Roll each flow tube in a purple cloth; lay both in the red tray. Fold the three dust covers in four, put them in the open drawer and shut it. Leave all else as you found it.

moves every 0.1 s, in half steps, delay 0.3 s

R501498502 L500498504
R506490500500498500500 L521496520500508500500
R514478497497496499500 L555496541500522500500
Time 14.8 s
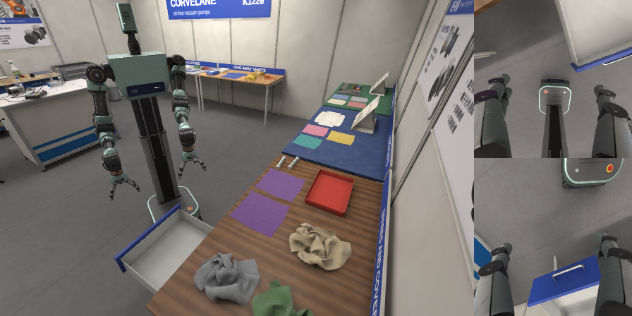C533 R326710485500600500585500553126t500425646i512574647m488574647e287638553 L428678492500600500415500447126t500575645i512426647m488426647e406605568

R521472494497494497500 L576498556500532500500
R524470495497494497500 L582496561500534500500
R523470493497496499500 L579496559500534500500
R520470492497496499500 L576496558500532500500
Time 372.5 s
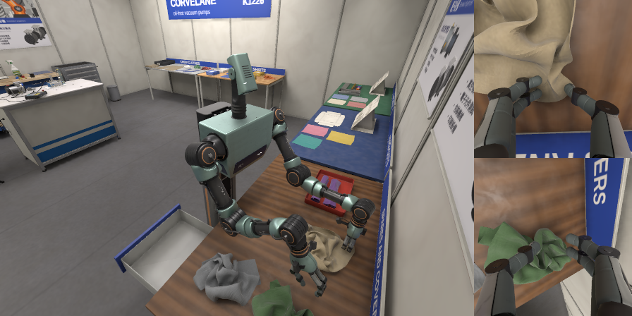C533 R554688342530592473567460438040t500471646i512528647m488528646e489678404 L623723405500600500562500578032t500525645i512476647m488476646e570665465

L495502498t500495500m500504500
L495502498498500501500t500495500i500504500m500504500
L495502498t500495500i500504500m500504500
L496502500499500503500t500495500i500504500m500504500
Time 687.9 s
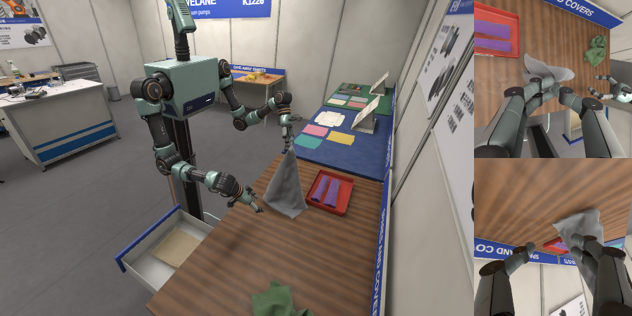C533 R514675424558576529461495592055t500463645i512535647m488536647e415634452 L559632487510584447446460426000t500506644i512494646m488495645e501630558

hold
hold
hold
hold
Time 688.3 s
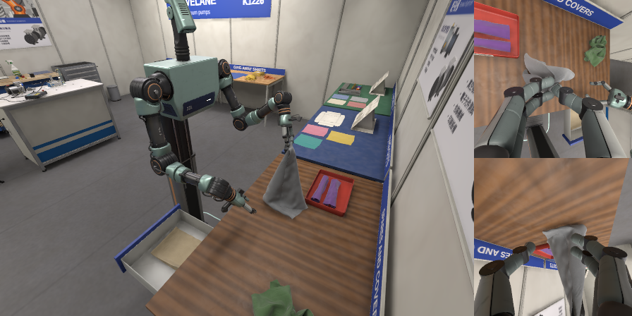C533 R506680427555577533448501586055t500463645i512536646m488536647e408635453 L559632487511584447446460426000t500506644i512494646m488495645e502630558

hold
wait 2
R500498500
hold
hold
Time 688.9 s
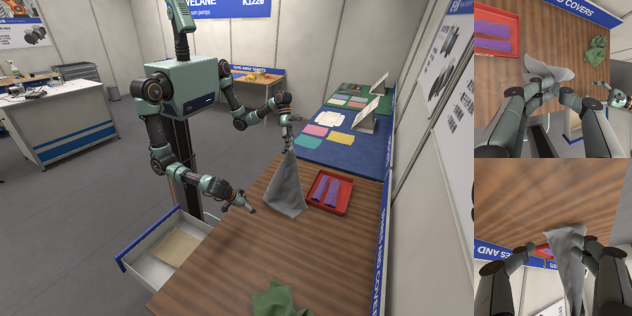C533 R507680427555577533449501586055t500463645i512536646m488536647e408635453 L559632487511584447446460426000t500506644i512494646m488495645e502630557

hold
hold
R494502502502502499500t500503500i500497500m500496499 L494496490499502503500
R490506502502504499500t500505500i500495500m500495499 L489496477498502507500
R489508500500506500500m500495500 L487496471497502508500
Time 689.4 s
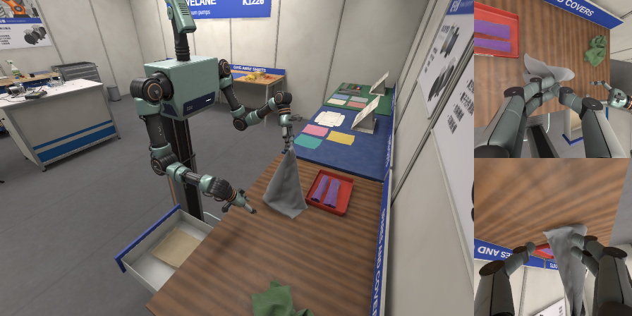C533 R507680427555577533449501586055t500463645i512536646m488536647e409635453 L559632487510584447446460426000t500506644i512494646m488495645e501630557

R489508500499506498500i500498500m500498500 L487496471497504508500
R490508502499506498500t500509498i500493499m500493499 L488496470497504510500
R491506504500506500500t500503500i500498500m500498500 L489496472497502510500
R491506504500504500500t500499500i500500501m500501500 L489498472497502508500
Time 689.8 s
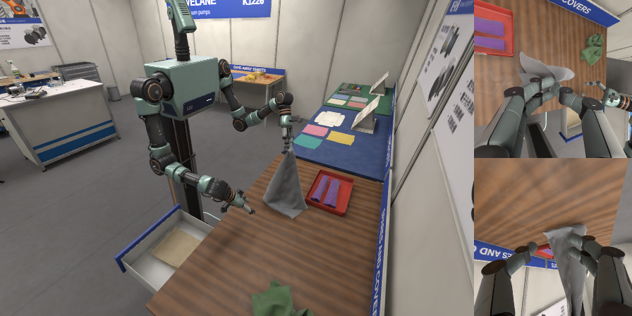C533 R506682427556576532451500587048t500467645i512532646m488532646e407635454 L557632483506583445447456427000t500506644i512494646m488495645e501629553

R490508502500504500500t500496501i500502501m500503501 L490496474497502508500
R490508502500506500500 L487496473497502508500
R490508502499506498500 L487496471497502508500
R492508501501506497500 L487496473497504508500
